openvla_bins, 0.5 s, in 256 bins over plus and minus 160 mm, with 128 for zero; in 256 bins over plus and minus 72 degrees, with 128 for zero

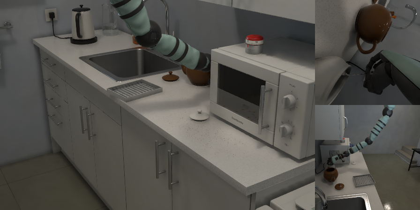R 344 -170 1901, 92 13 38, -32 -34 88, 0, tips 15 41 108, 21 51 109, 5 45 63, -12 43 56, -28 40 51. Base. Camera 686, -2 -92 -38

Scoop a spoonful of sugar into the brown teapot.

123 143 137 104 121 118 0 128 128 128 128 128 128 128 128 128 128 128 128 128 128 128 128 128 128
